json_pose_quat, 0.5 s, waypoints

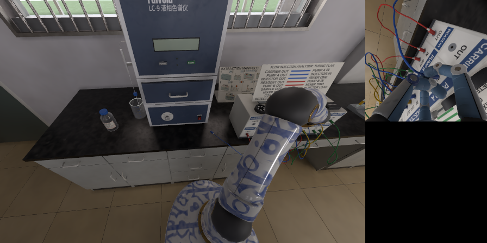R 449 -405 179, 48 -1 -88, 88 -4 48, 14, tips 0 29 102, 8 0 128, -8 0 128. Base. Head -5 47. Camera 19 144 748, 68 -6 -73, -9 -100 0
{"arm": {"position": [0.449, -0.405, 0.179], "rotation": [0.175, 0.698, 0.672, 0.174], "gripper": 0.014, "thumb": [0.000, 0.029, 0.102], "index": [0.008, 0.000, 0.128], "middle": [-0.008, 0.000, 0.128]}, "base": [0.000, 0.000, 0.000], "head": [-0.086, 0.821]}

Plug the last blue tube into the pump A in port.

{"arm": {"position": [0.462, -0.427, 0.146], "rotation": [0.172, 0.699, 0.674, 0.167], "gripper": 0.012, "thumb": [0.000, 0.028, 0.102], "index": [-0.007, -0.001, 0.117], "middle": [0.007, -0.001, 0.116]}, "head": [-0.096, 0.821]}
